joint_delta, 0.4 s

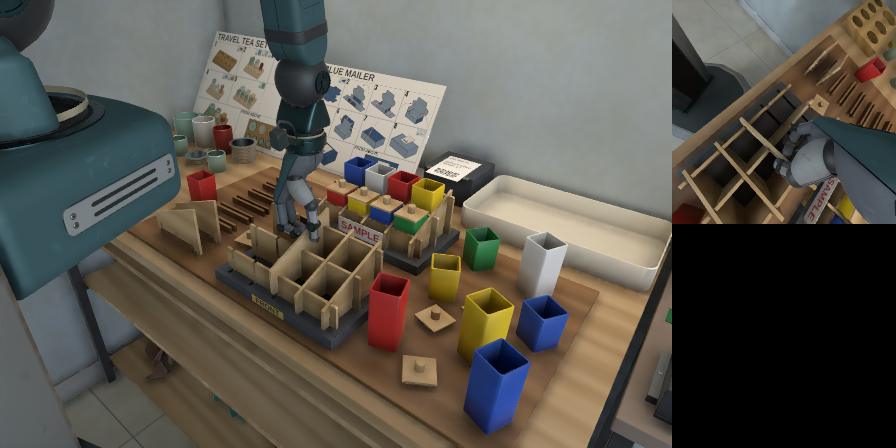R joints 14 47 124 9 -88, 389 -118 104, -17 -58 -80, 23 77 -60, 0, tips 19 52 119, 23 63 101, 3 66 107. Torso joints 748. Base. Camera -184 -377 498, 80 32 -51, 37 -93 0

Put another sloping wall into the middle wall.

R500532487481499500t501509495i500498500m500499500 B500500500
